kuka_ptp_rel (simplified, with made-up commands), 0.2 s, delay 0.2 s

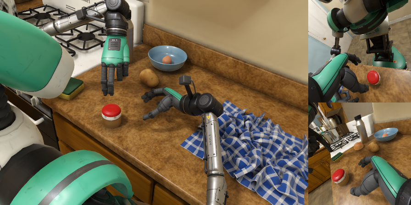R joints 54 33 -40 93 -78 68 -164, 487 1 69, -54 64 -56, 77 64 -1, 79, tips 15 0 124, 23 94 126, 6 94 125, -10 40 66, -21 39 60. L joints 94 35 -64 91 126 -107 -73, 414 86 162, 0 0 -100, 79 62 0, 76, tips 15 -1 124, 24 -92 126, 6 -92 125, -10 -40 66, -21 -39 59. Torso joints 230. Camera -65 -413 635, 64 45 -62, 61 -79 7

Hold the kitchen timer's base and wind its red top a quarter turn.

R: PTP_REL {A1 0.21, A2 0.01, A3 0.17, A4 -0.49, A5 0.21, A6 0.35, A7 -0.31}
R: GRIP(79.1)
L: GRIP(75.8)
